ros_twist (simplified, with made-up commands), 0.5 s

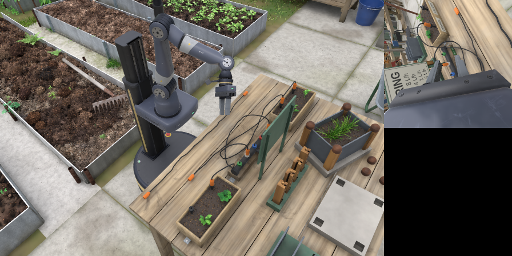R 480 -22 231, 40 -61 -69, -77 18 -61, 36. Base. Camera 1018 -818 1220, -45 48 -75, 77 63 -6

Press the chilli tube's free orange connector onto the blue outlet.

twist: {linear: {x: 0.008, y: -0.258, z: -0.153}, angular: {x: -0.47, y: 0.86, z: 0.12}}
gripper: {position: 0.036}
cmd_vel: {linear: {x: 0.000, y: 0.000}, angular: {z: 0.000}}
